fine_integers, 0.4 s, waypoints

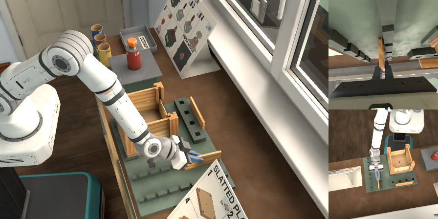R 702 -179 62, 77 15 -62, -20 98 0, 8. Camera 553 -933 1138, 3 68 -73, 100 -6 -2
70192,-17880,6189,-2186,22348,1091,782

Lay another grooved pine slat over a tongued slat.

70156,-17866,7048,-2181,22347,1075,2
